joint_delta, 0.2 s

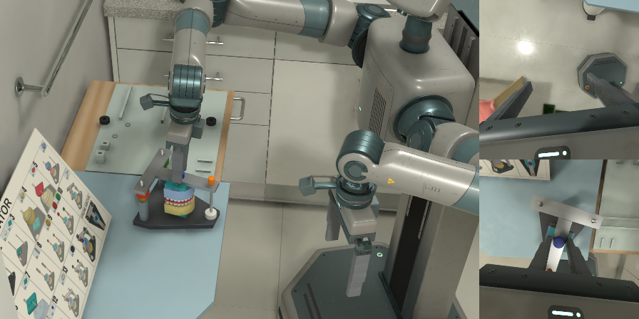R joints 103 8 -94 87 -82 89 -80, 608 55 136, 8 -3 -100, -36 -93 0, 35. L joints 18 114 1 123 120 -93 31, 355 487 254, 0 0 -100, 0 -100 0, 128. Torso joints 606. Base. Camera 757 1380 1319, -16 -74 -65, -98 19 3

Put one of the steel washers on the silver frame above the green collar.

R524515516494521524482500 L501500500501500500500500 B500500500
